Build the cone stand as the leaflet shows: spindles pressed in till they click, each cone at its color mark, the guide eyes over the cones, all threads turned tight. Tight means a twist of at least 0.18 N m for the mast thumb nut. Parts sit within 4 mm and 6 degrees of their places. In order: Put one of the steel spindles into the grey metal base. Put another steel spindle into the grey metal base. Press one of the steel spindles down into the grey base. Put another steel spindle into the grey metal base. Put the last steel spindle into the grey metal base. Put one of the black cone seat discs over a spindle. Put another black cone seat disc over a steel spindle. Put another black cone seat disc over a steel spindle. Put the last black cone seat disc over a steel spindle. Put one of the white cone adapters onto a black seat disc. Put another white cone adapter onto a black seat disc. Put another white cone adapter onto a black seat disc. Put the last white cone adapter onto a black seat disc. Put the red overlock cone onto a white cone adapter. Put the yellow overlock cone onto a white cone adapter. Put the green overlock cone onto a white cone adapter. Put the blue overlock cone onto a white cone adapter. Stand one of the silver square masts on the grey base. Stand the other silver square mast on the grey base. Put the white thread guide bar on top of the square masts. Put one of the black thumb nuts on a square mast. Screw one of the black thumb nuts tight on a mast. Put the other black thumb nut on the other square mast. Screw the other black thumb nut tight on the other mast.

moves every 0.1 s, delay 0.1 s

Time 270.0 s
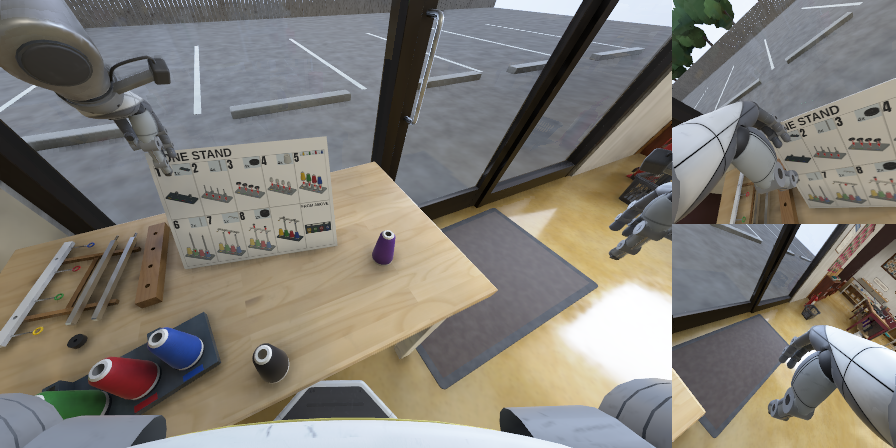C548 R627573306500600499576500565060t512512634i526589636m507589635r489543571e651521214 L420558344500600500550500413045t514480634i526418635m507419635r489457571e362507270

R499519499e500519502 L500519499e501520501
R499521499e500521502 L500521499e500522501
R500519499e500522502 L499519499e500522501
R500514499e501521502 L499515499e500520500
R500509499e500515502 L500509498e501513500
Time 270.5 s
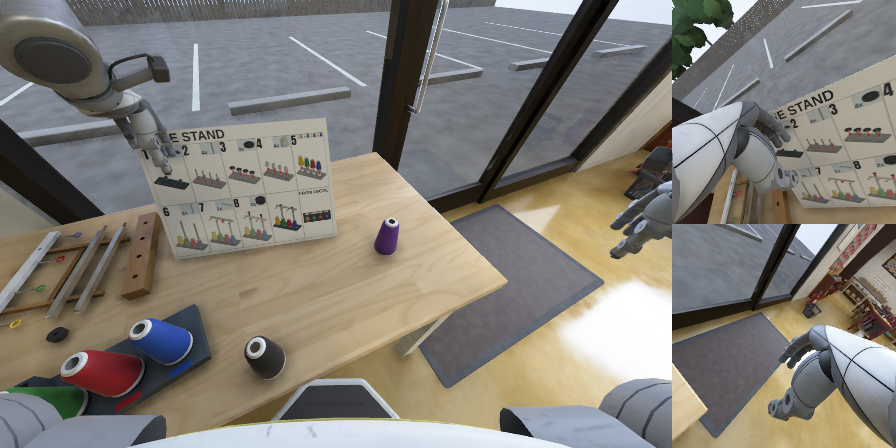C548 R627572306500600499576500565060t512512634i526589636m507589635r489543571e651521214 L420557344500600500550500413045t514480634i526418635m507419635r489457571e362507270

Le501505501
hold
R499499499
L499500500
hold
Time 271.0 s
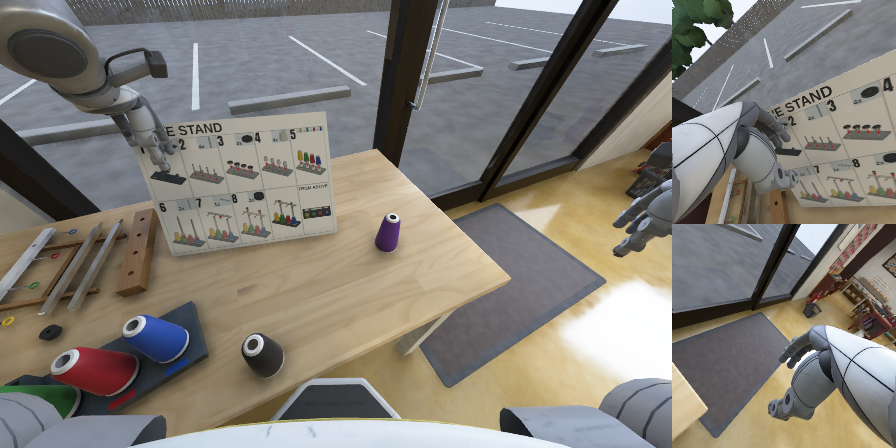C548 R627571306500600500576500565060t512512634i526589636m507589635r489543571e651522214 L421556343500600500550500413045t514480634i526418635m507419635r489457571e362507270

hold
Lt499505501i498494501m500506497
Lt498514502i496483502m499520483
Lt497522501i495476501m499531463
Lt496523498i494481498m500526456
Lt497516497i494487497m501513468
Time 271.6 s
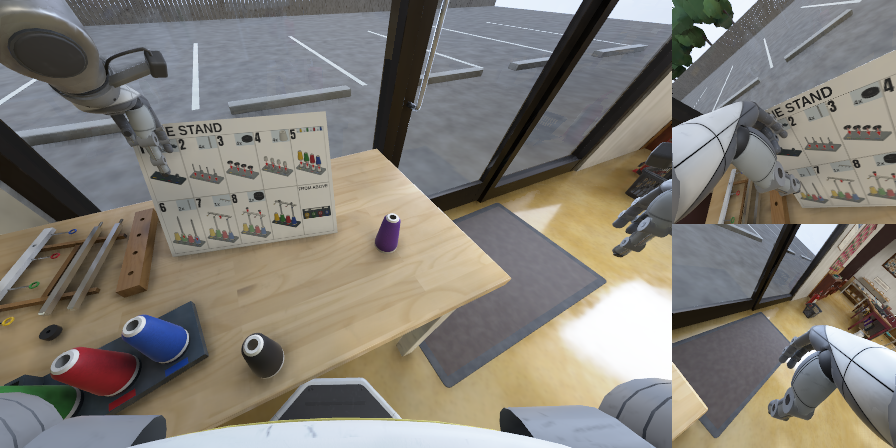C548 R627571306500600500576500565060t512512634i526589636m507589635r489543571e651522214 L421556344500600500550500413057t511494636i522401637m506441616r489457571e362507270

Li496493498
Lm500501493
Lm500499495
L500496498t500499500i500501500
L500484498
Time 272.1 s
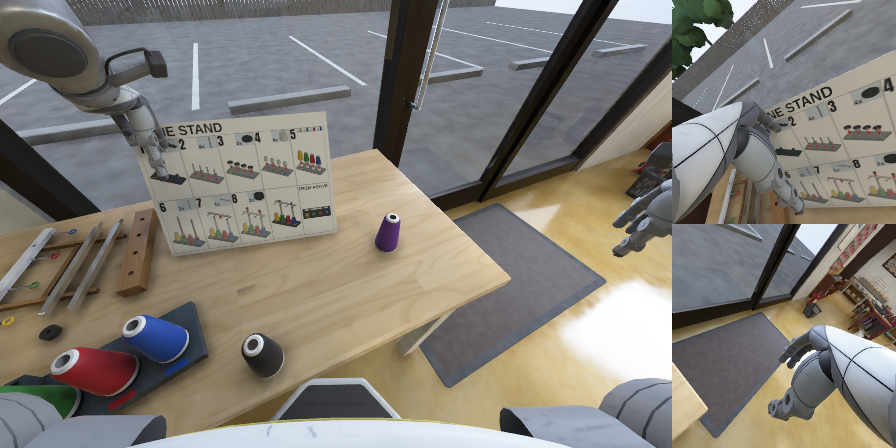C548 R627571306500600500576500565060t512512634i526589636m507589635r489543571e651522214 L421556344500600500550500413073t509510633i516388634m506453582r489457571e362507270

L499470499
L499458499
L500453499
L500458499
L500468499
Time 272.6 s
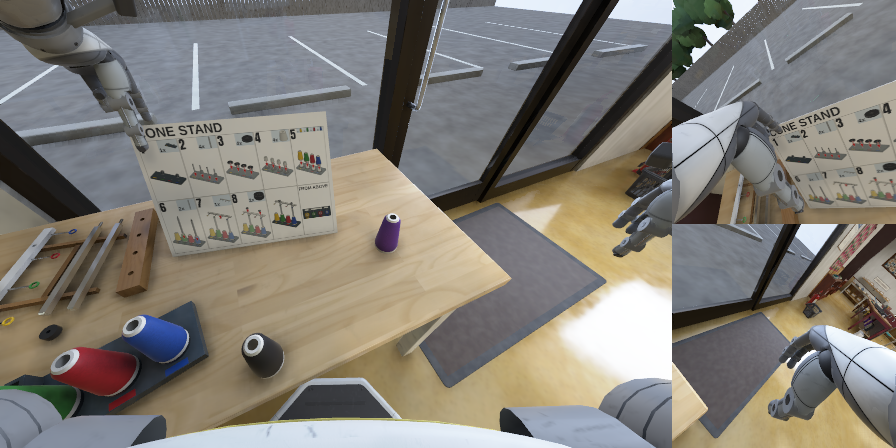C548 R627571306500600500576500565060t512512634i526589636m507589635r489543571e651522214 L420539344500600501550500413072t509509633i516389634m506453580r489457571e364503269

L500478499
L499486499
hold
hold
L500500499
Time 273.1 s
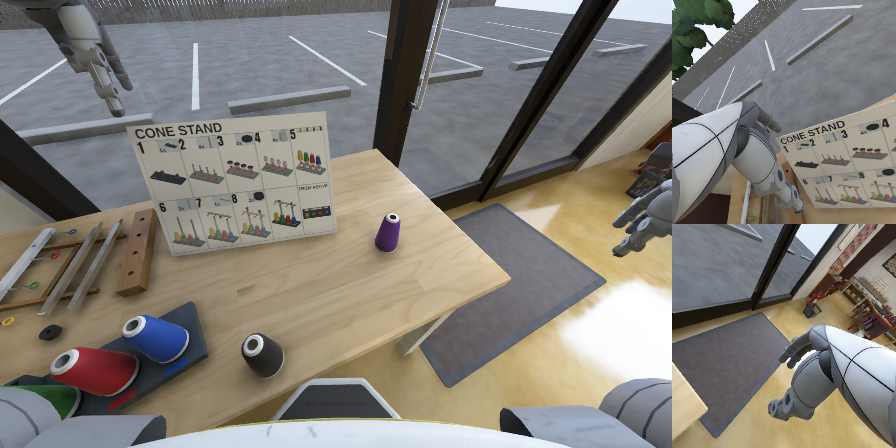C548 R627571306500600500576500565060t512512634i526589636m507589635r489543571e651522214 L420528344500600500550500413072t509509633i516389634m506453580r489457571e366501270

hold
hold
hold
L499499499500497498500
L498500499500494495500e500498498
L497501500500490492500
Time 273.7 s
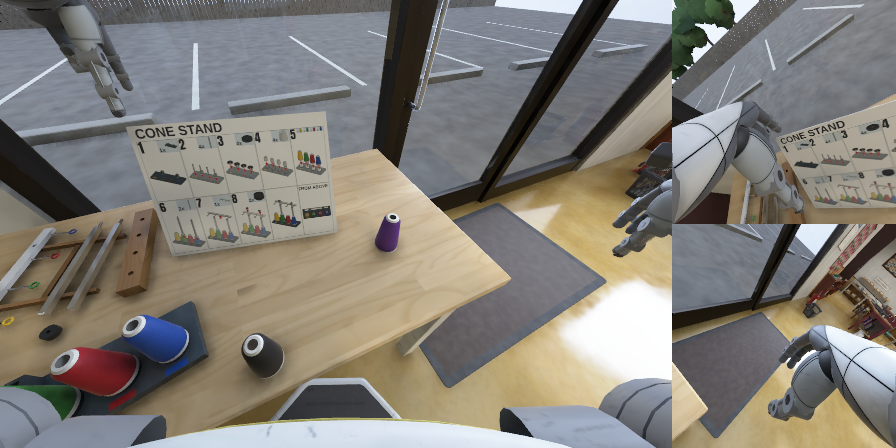C548 R627571306500600500576500565060t512512634i526589636m507589635r489543571e651522214 L421528344501600500551500414072t509509633i516389634m506453580r489457571e366501271

L496501502500486489500
L494501503499482487500
L493501504499478485500
L492501504499475482500e499501498
L490500505499471481500e498501497
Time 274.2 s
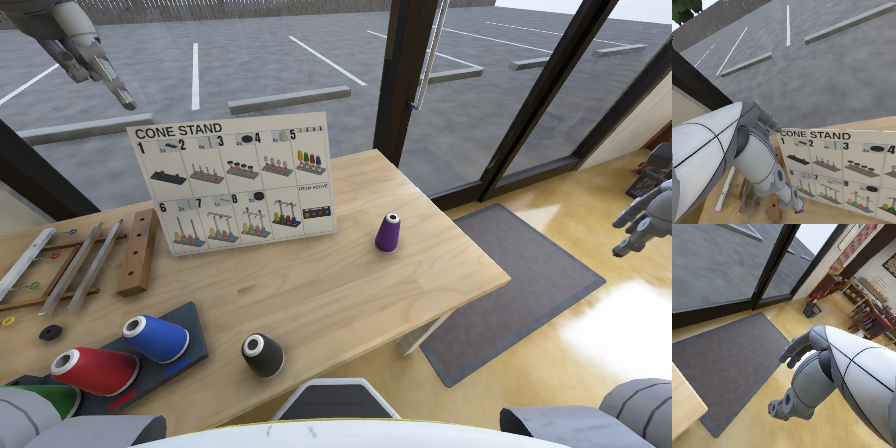C548 R627572306500600500576500565060t512512634i526589636m507589635r489543571e651522214 L419529345522597503572485433072t509509633i516389634m506453580r489457571e365502270

L487499505498467480500e498502498
L484501506497463479500e498503499
L481501507497460479500e498504499
L478500507496457479500e498504499
L476500506494454479500e498503499
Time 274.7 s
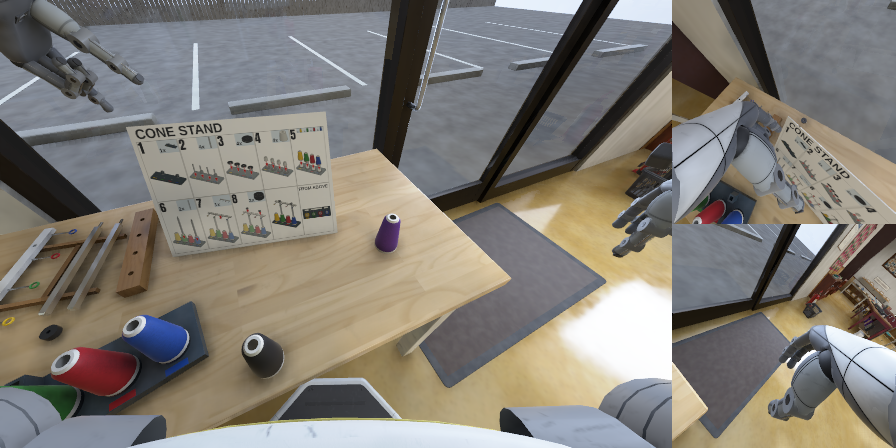C548 R627572306500600500576500565060t512512634i526589636m507589635r489543571e651522214 L414529350548585521587455481072t509509633i516389634m506453580r489457571e364503268

L473501504493452479500e498503499
L471501503492450480500e498503498
L469502501490449481500
L469502498488449482500
L468503495487449483500
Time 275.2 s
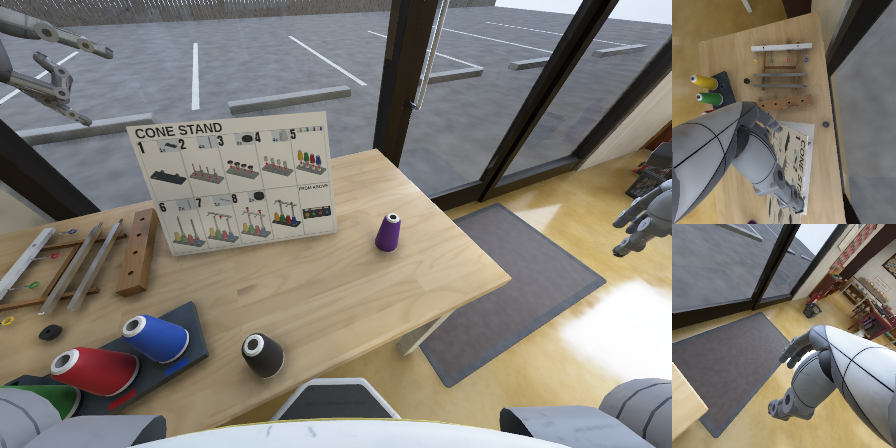C548 R627571306500600500576500565060t512512634i526589636m507589635r489543571e651522214 L398529354541571558537429560072t509509633i516389634m506453580r489457571e362505266

L469502493486450484500
L470502491485451484500e498502498
L472501490484453485500e498502497
L475500488483455486500e498503498
L477500487482457486500e498503498
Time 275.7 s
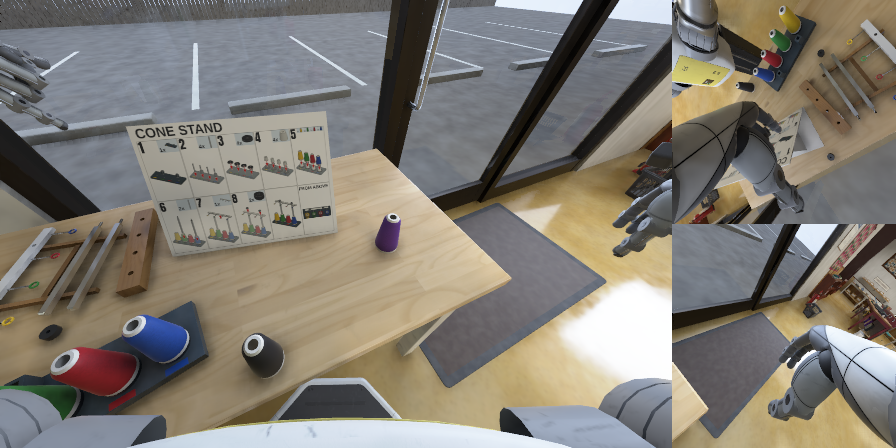C548 R627571306500600500576500565060t512512634i526589636m507589635r489543571e652522214 L380531351505581558449452571072t509509633i516389634m506453580r489457571e361507265

L479498487483460487500
L482497488484463488500
L484496488484466489500
L486496489485470489500
L489496490487474490500
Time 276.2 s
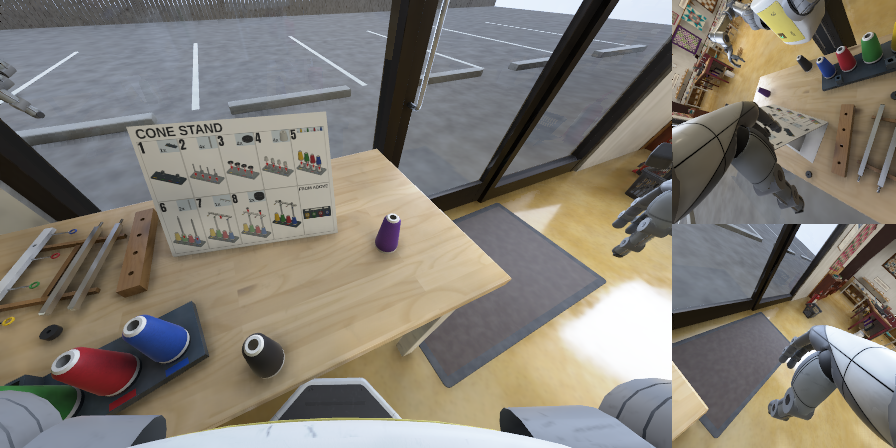C548 R627571306500600500576500565060t512512634i526589636m507589635r489543571e652522214 L368531343494596527404487523072t509509633i516389634m506453580r489457571e360509263

L490495492488478492500
L492495493489481493500
L494496494492485494500
L496497495494489496500
L498497496496493498500
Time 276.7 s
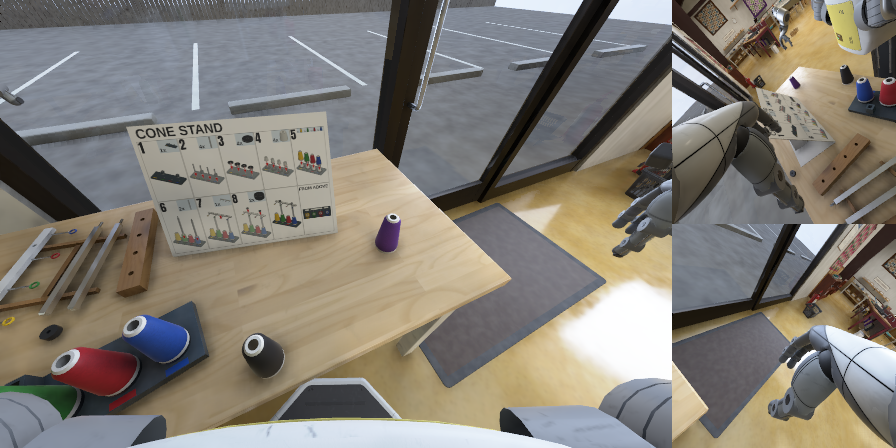C548 R627571306500600500576500565060t512512634i526589636m507589635r489543571e652522214 L363529339503600505401504484072t509509633i516389634m506453580r489457571e359510262

L499498498
hold
L501499499500500500500
L501499499
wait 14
L499512501t501496500i500507501
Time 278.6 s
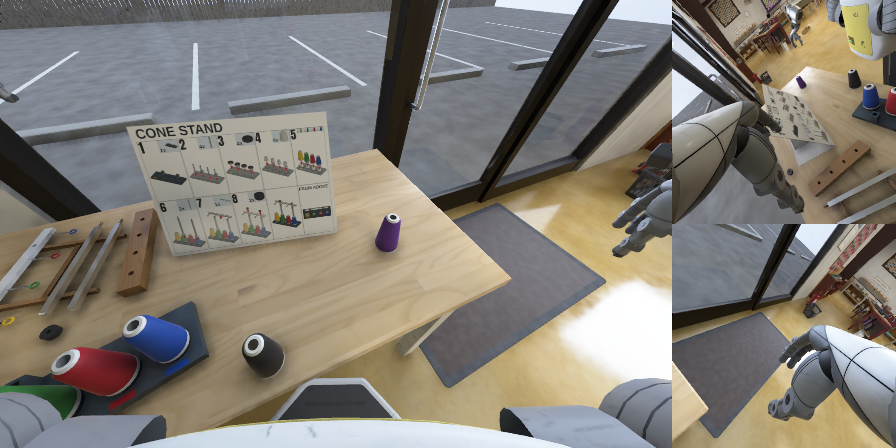C548 R627571306500600500576500565060t512512634i526589636m507589635r489543571e652522214 L363528338505600501403505478072t509509633i516389634m506453580r489457571e359510262

L498527503t501492501i500510501
L496539504t502490501i500512501
L495546505t502490500i500510500
L494550506t502489500i500510500e497508498
L495550506t502490500i500510500e497509500
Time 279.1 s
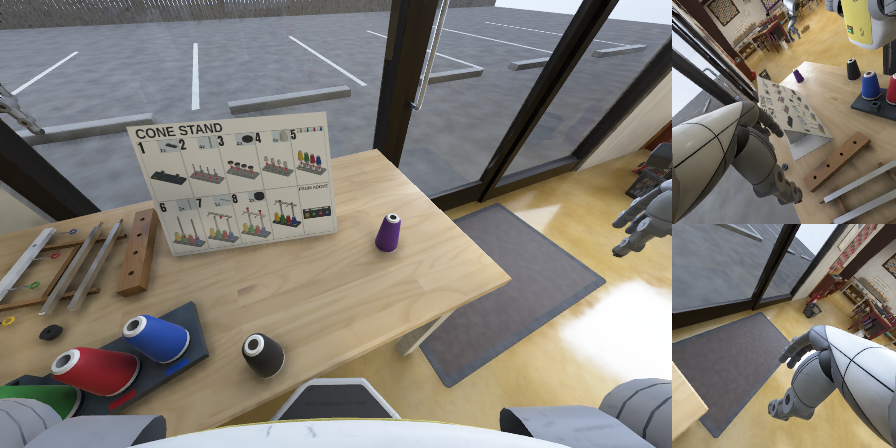C548 R627571306500600500576500565060t512512634i526589636m507589635r489543571e652522214 L361544340505600501403505478054t511498634i516402636m506453580r489457571e357515260

L496549506t502490500i500511500e497512503
L495550506501500500500t502490500i500511500e498512505
L495549507t502490500i500511500
L495549506t502491500i500511500
L495550506t501493500i499510500
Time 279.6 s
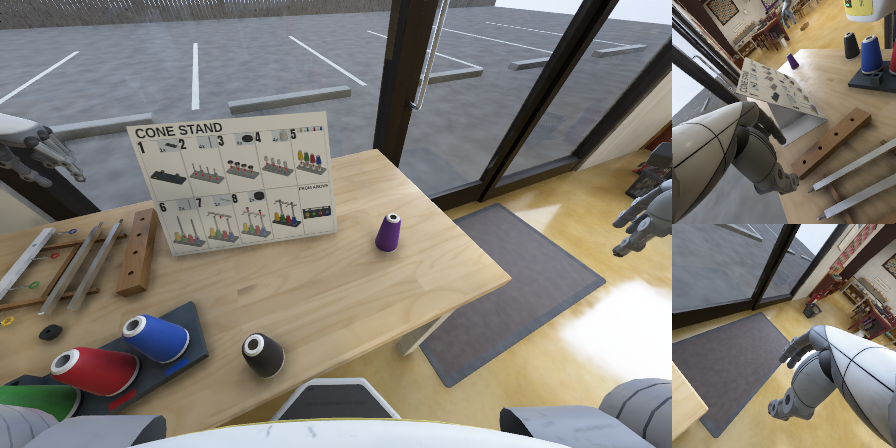C548 R627571306500600500576500565060t512512634i526589636m507589635r489543571e652522214 L358572345505600501403505478030t513482634i517419636m506453580r489457571e355520262

L495548506501500500500t501493500i499505500
L497541505i500501500
L498532502i501506499m500500499r500500499
L499522500t500501500i500502500m500501500r499500500
L500513499t500498500r500500501
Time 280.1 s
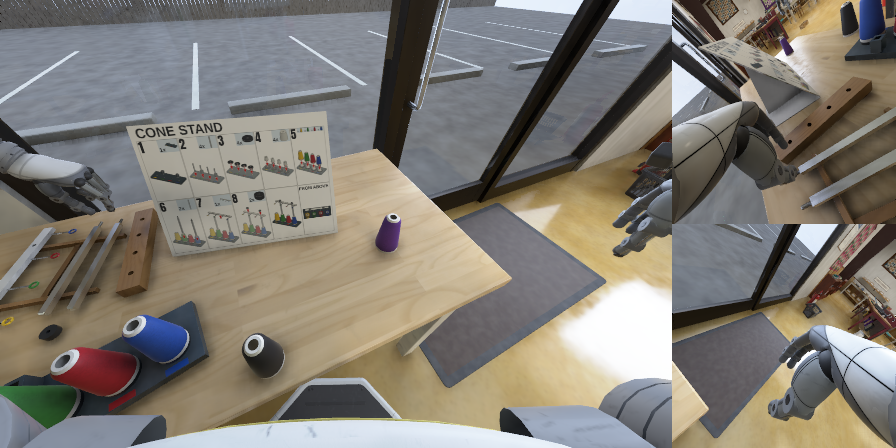C548 R627571306500600500576500565060t512512634i526589636m507589635r489543571e652522214 L356596348506600501403506478016t515473634i517428636m507453580r489457571e355529268

L501506499i500501500m500500501r500500501
Lt501492499i501508498m500499498r500500498
Lt500498500i500499500m500499500r500500499
Lt500499500i499497500
Lr500500501
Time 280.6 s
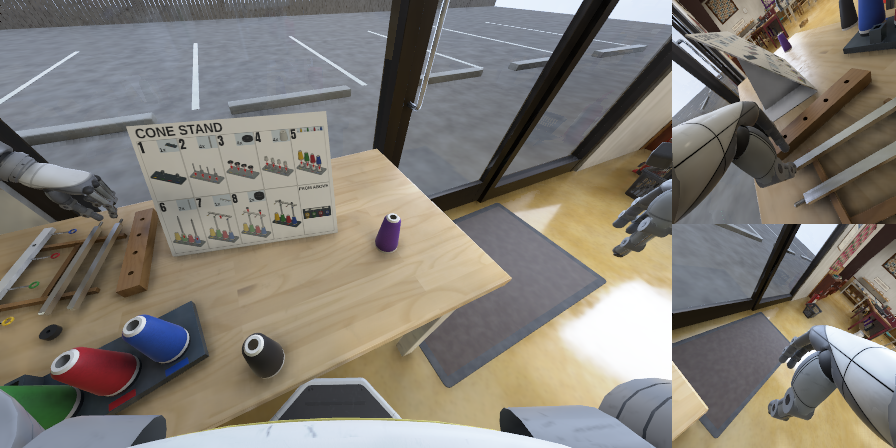C548 R627571306500600500576500565060t512512634i526589636m507589635r489543571e652522214 L356600348505600501403506478008t516468634i517434635m507453579r489457570e355531268

hold
L501502499
L500507498
L500512498
L500515499
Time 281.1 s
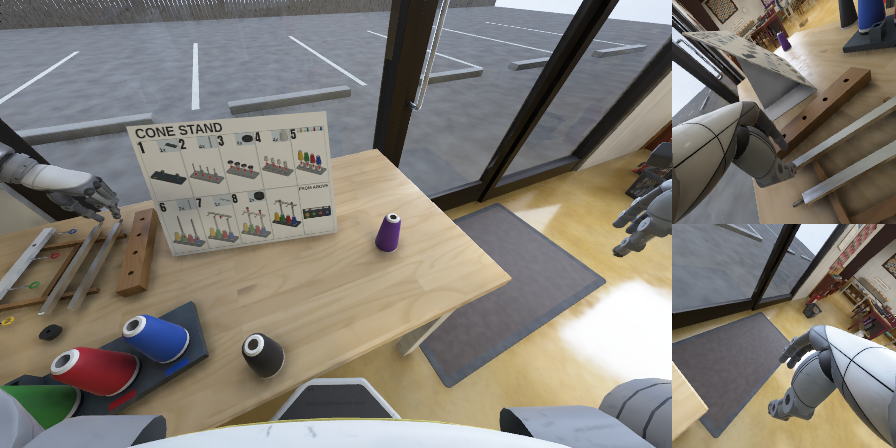C548 R627571306500600500576500565060t512512634i526589636m507589635r489543571e652522214 L356602347505600501403506478012t515469634i516430635m507452580r489457571e355531268

L501515499
L501512499
L500508499
L500505499
hold
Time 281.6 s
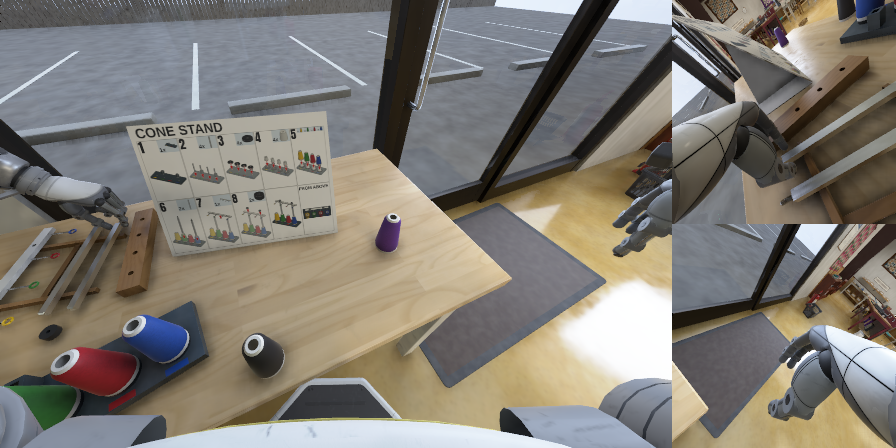C548 R627571306500600500576500565060t512512634i526589636m507589635r489543571e652522214 L356609347506600501403506478012t515469634i516430635m507452580r489457571e355534269

L501500499
hold
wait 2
Lt500497500i500502500
Lt500496500i500504500
hold
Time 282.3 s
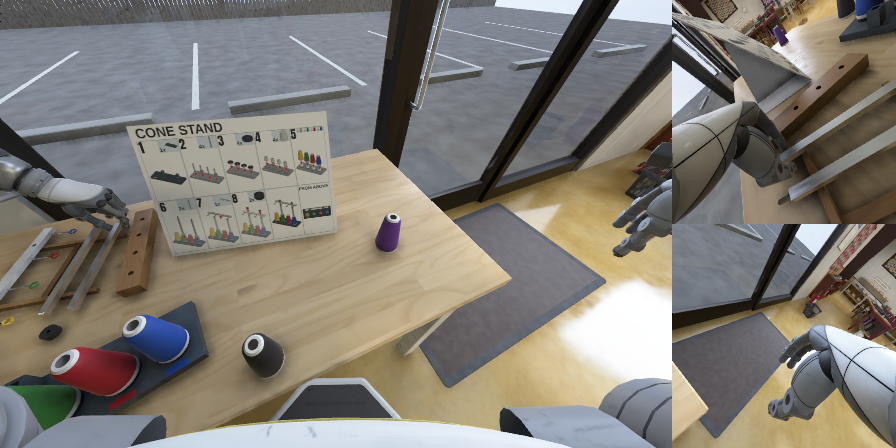C548 R627571306500600500576500565060t512512634i526589636m507589635r489543571e652522214 L356610347505600501403506478010t516468634i516431635m507452580r489457571e355535269

Lt500497500i500504500
Lt500497500i500504500
Lt500497500i500504500
Lt500497500i500504500
Lt501497500i501504500
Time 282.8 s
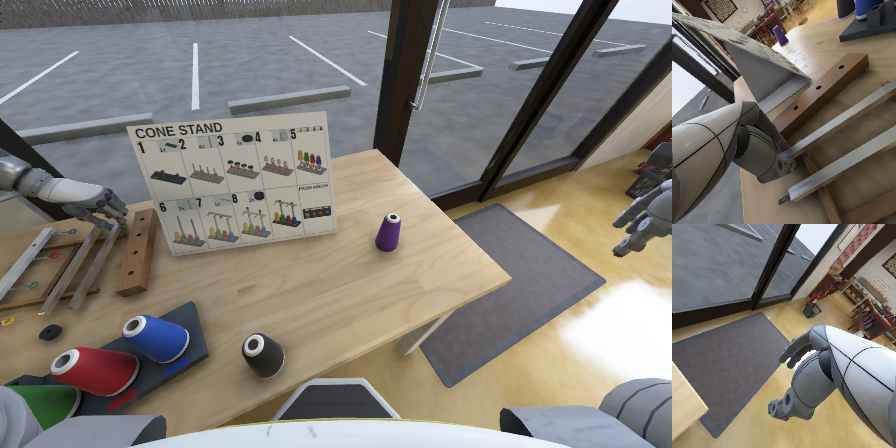C548 R627571306500600500576500565060t512512634i526589636m507589635r489543571e652522214 L356610347505600501403506478002t516463634i517436635m507453580r489457571e355535269

Lt500499499i500502499
Lt500495498i501506498m500500498r500500498
Lt500492497i501507497m500500496r500500497
Lt500492498r500500497
Lt500492498m500500497r500500497
Lt500493498m500500497r500500497
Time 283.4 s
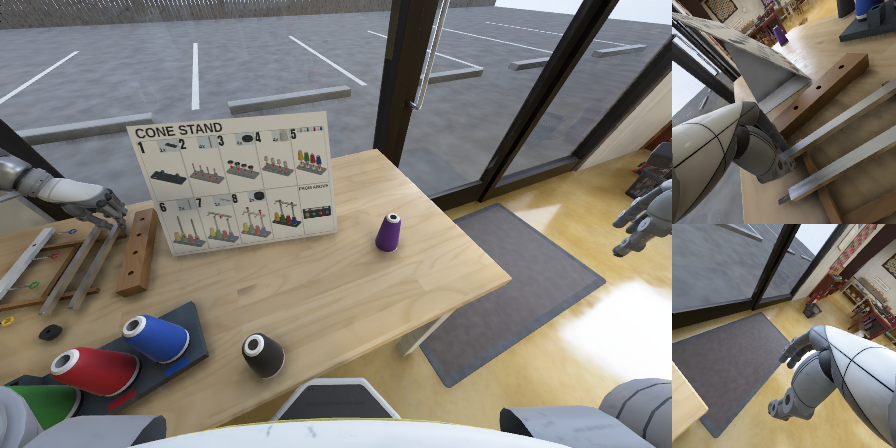C548 R627571306500600500576500565060t512512634i526589636m507589635r489543571e652522214 L356610347505600501403506478001t516462634i517438635m507452577r489457568e355535269

Lt500493498m500500497r500500497
Lt500493498i501507498m500500497r500499497
hold
Lt500493498m500500497r500499497
hold
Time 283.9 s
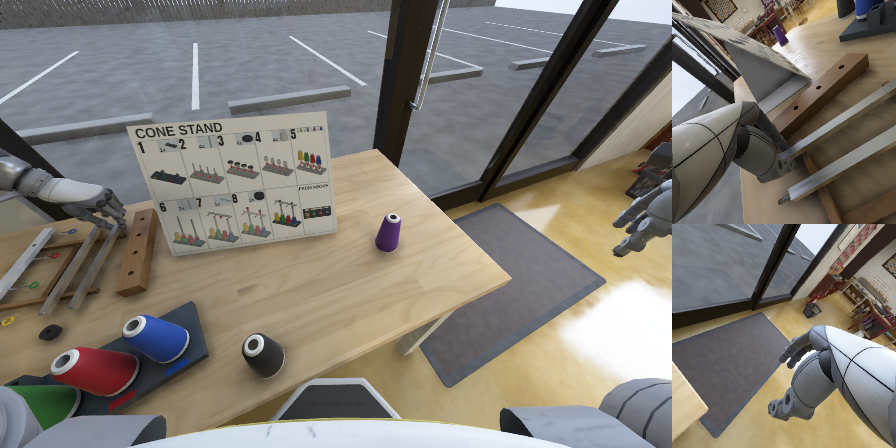C548 R627571306500600500576500565060t512512634i526589636m507589635r489543571e652522214 L356610347505600501403506478001t517462634i517438635m507452573r489456564e355535269

L500496499t500493498m500500497r500499498
L500491499
L501485498t500493498m500499497r500499499
L502480497
L502474494
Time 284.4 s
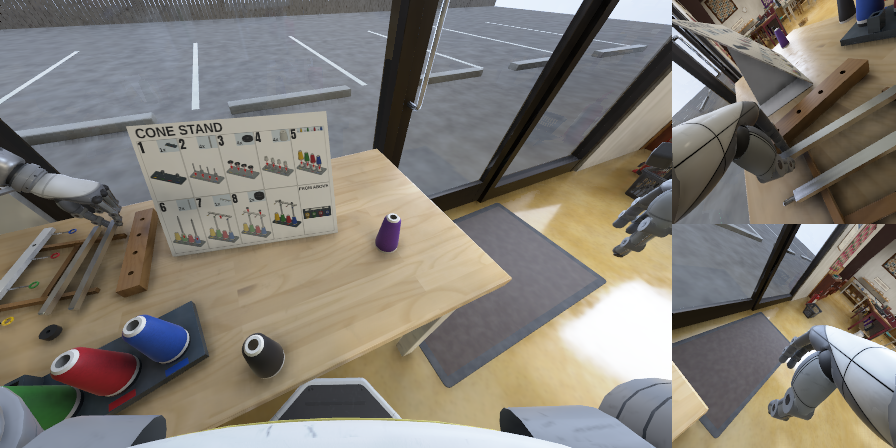C548 R627571306500600500576500565060t512512634i526589636m507589635r489543571e652522214 L356606347505600502403505478001t517462634i517438635m507451568r489454561e355533268

L502467491e499484490
L502464489e499483488
L504463486e499483484
L504465484
L504466482
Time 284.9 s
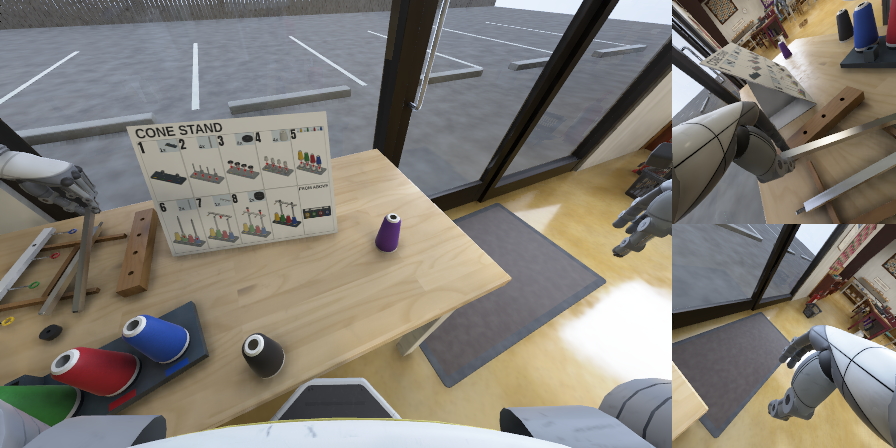C548 R627571306500600499576500565060t512512634i526589636m507589635r489543571e652522214 L357588342505600502403505478001t517462634i517438635m507451568r489454561e354525261

L505467479499500500500
L506468477
L506470475
L506472474
L507475471
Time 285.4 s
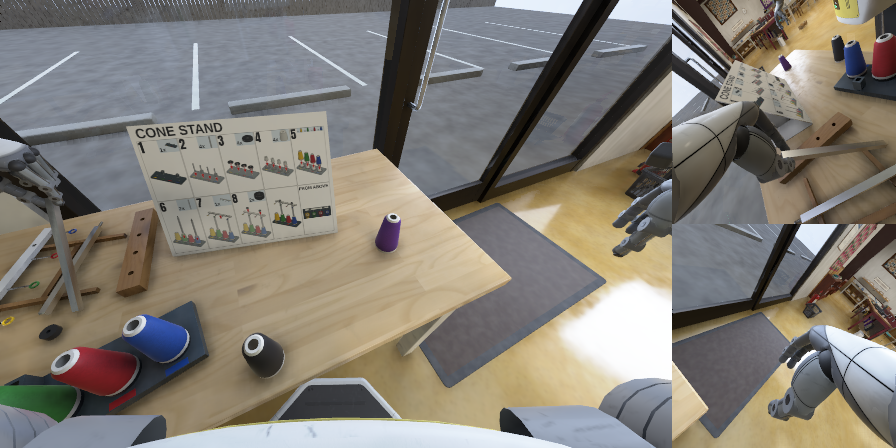C548 R627571306500600500576500565060t512512634i526589636m507589635r489543571e652522214 L360572330504600502403505478001t517462634i517438635m507451568r489454561e353519247

L507476470
L508478468
L508481467
L508484466
L509486464
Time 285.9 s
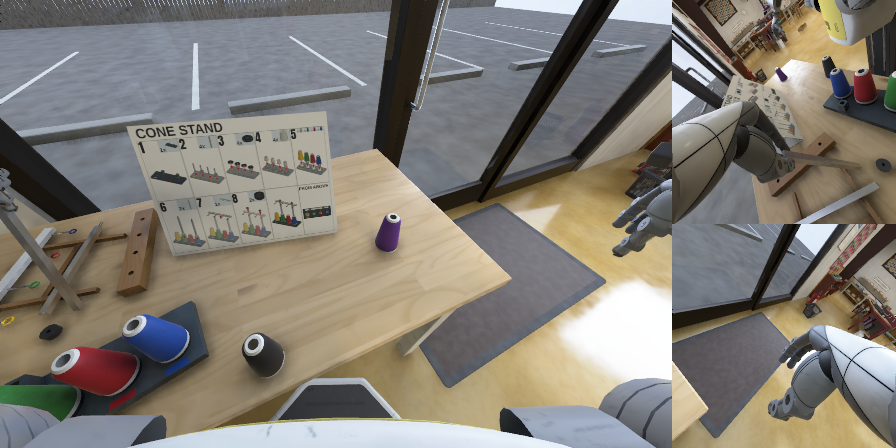C548 R627571306500600500576500565060t512512634i526589636m507589635r489543571e652522214 L364561313504600502403505478001t517462634i517438635m507451568r489454561e353517230

L509489464
L509491463e505505468
L508490466
L506487473
L504485483
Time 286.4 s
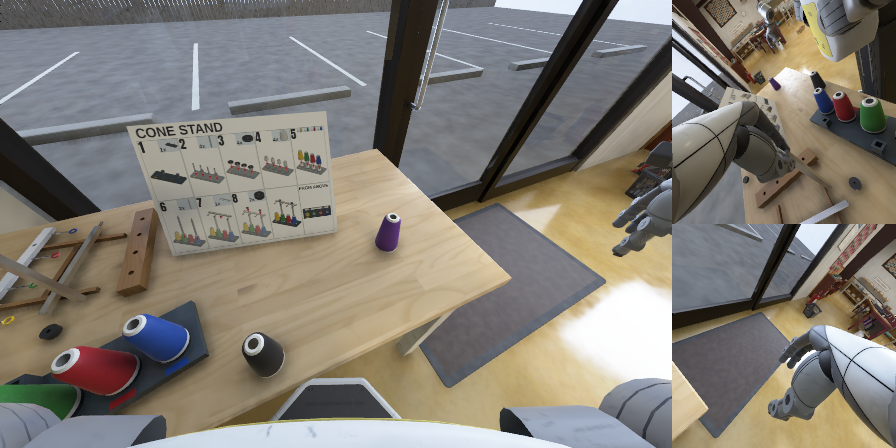C548 R627571306500600500576500565060t512512634i526589636m507589635r489543571e652522215 L368555296504600502403505478001t517462634i517438635m507451567r489454561e355519212

L502485493
L501486498
L500489499
L500493499
L501496499
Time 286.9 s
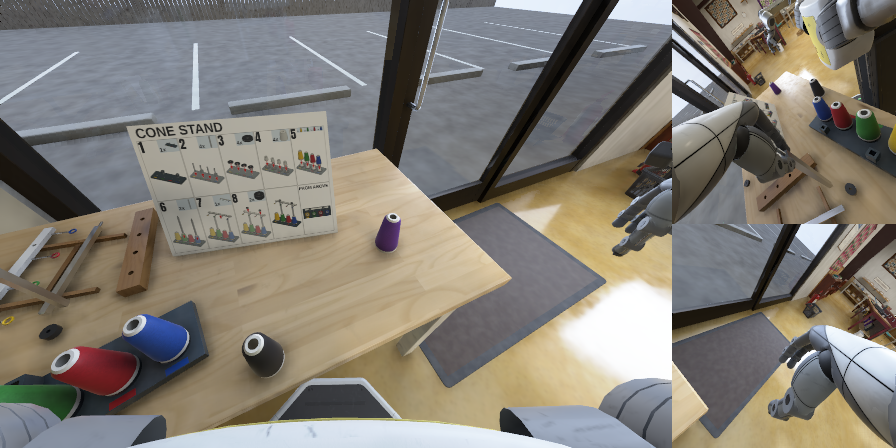C548 R627571306500600499576500565060t512512634i526589636m507589635r489543571e652522215 L368548292505600501403505478001t517462634i517438635m507451567r489454561e356518209

hold
hold
hold
Lt502484495i503515494m500501502r500500501
Lt503473489i505526488
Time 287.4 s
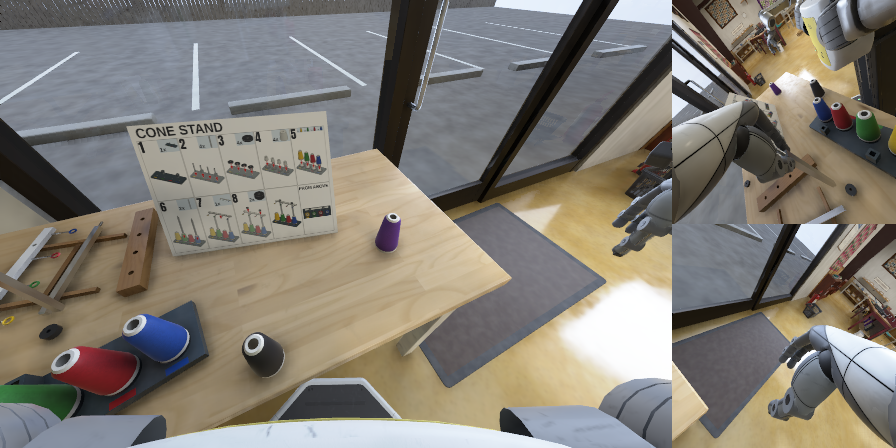C548 R627571306500600500576500565060t512512634i526589636m507589635r489543571e652522215 L369548292505600501403505478001t517462634i517438635m507451567r489454561e356518210

Lt504468485i506531484
Lt504468485m500500499r500500499
Lt504468485i506531483
Lt503469485r500499499
Lt504469485
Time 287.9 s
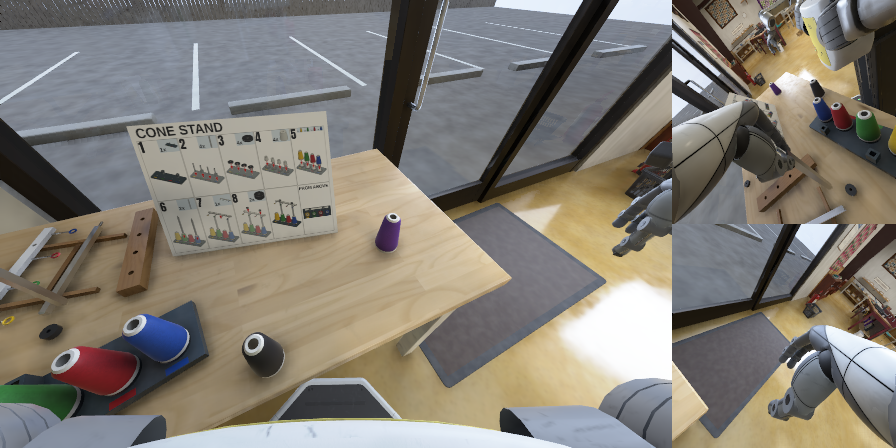C548 R627571306500600500576500565060t512512634i526589636m507589635r489543571e652522215 L369548292505600501403505478000t517460633i518439635m507452568r489454561e356518210

Lt504469485
L500498499t503469485i506532483
L500490499t503469485
L500482499t503469485
L501481499t504469485
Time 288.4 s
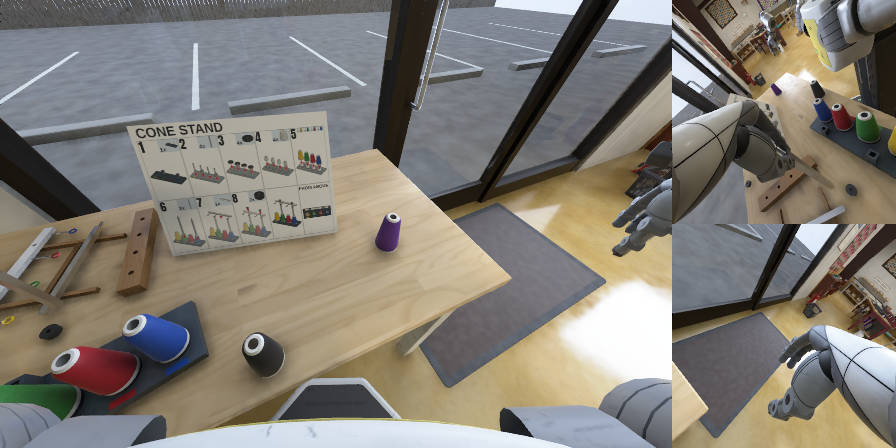C548 R627571306500600500576500565060t512512634i526589636m507589635r489543571e652522215 L368545292505600501403505478000t517460633i518439635m507452568r489453560e356518210

L501485499t504469485
L501492499t504469485
Lt504469485
L500499499t504469485
Lt504469485
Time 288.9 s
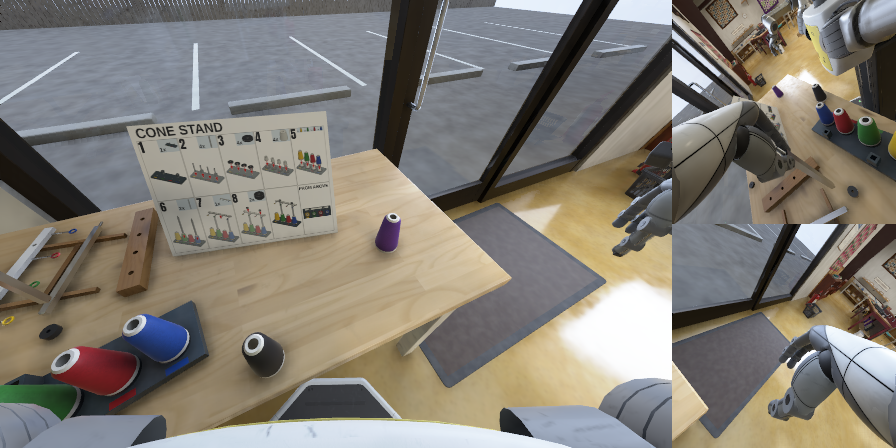C548 R627571306500600500576500565060t512512634i526589636m507589635r489543571e652522215 L368541292505600501403505478000t517460633i518439635m507452568r489453560e356517212

Lt504469485 B500500501
Lt504469485 B498499509
Lt504469485 B494498524
Lt504469485 B489496540
Lt504469485 B486495552
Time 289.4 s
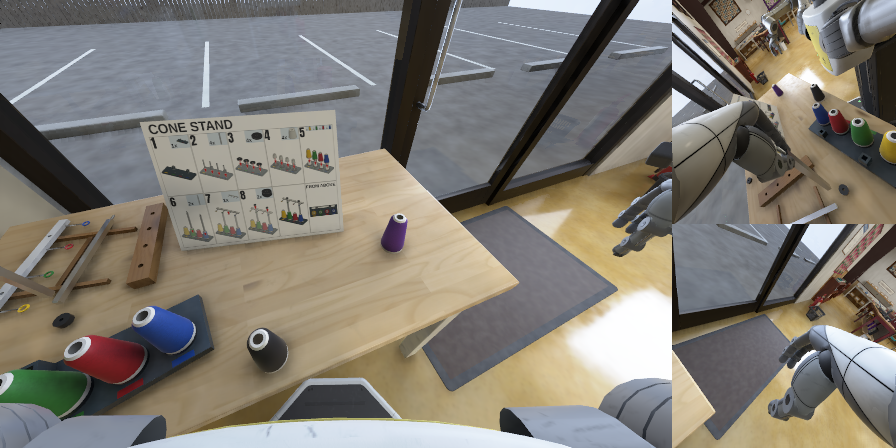C548 R627571306500600499576500565060t512512634i526589636m507589635r489543571e651522212 L368541292505600501403505478000t517460633i518439635m507452568r489453560e356517214

Lt504469485 B484494562
Lt504469485 B483493566
L501499500t504469485 B483493566
Lt504469485 B484494560
Lt504469485 B487495551
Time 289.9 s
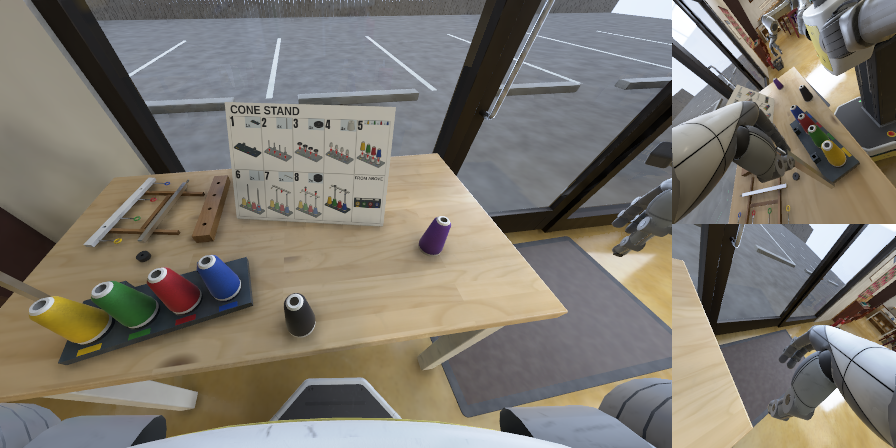C548 R627571306500600500576500565060t512512634i526589636m507589635r489543571e651522212 L368540292505600501403505478000t517460633i518439635m507452568r489453560e356517216

Lt504469485 B491496537
Lt504469485 B495498521
Lt504469485
Lt504469485
Lt504469485
